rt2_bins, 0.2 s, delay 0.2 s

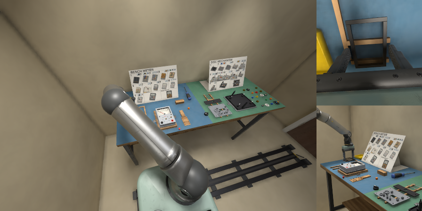R 601 259 29, 0 0 -100, -100 -1 0, 78. Base. Head -14 48. Camera 9 131 728, 64 -16 -75, -24 -97 0

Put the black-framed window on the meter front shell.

0 128 128 128 128 128 128 166 128 128 128 128 128
